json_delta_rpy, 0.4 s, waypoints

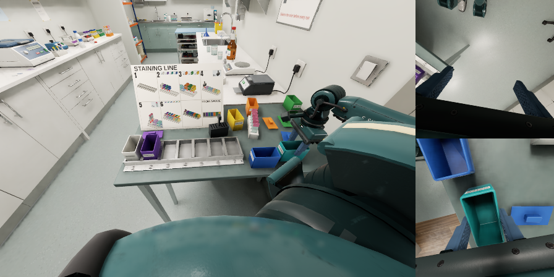R 205 -529 66, 2 0 -100, 85 -53 1, 49. L 346 233 282, 0 0 -100, 0 100 0, 110. Base. Head -34 45. Camera 97 -46 468, 59 -40 -70, -57 -82 0

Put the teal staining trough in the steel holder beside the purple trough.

{"right": {"position": {"x": 10.7, "y": 14.2, "z": 72.9}, "rotation": {"roll": 0.0, "pitch": -0.1, "yaw": 3.0}, "grip": 0.39}, "left": {"position": {"x": 0.0, "y": 0.2, "z": 0.0}}}
